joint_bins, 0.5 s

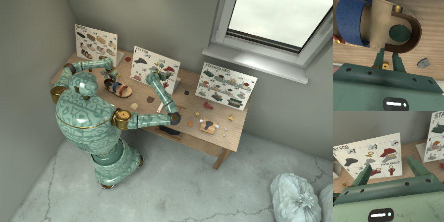R joints 85 67 -56 127 -157 93 28, 565 -303 328, 82 0 -58, 1 -100 1, 99. L joints 80 34 -81 91 107 -107 85, 527 168 52, -1 1 -100, 9 100 0, 24. Torso joints 266. Base. Camera -362 -730 1589, 44 19 -88, 39 -92 -1

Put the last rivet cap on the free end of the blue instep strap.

128 128 128 128 128 128 128 230 129 147 144 87 133 128 67 55 128 128 128 128
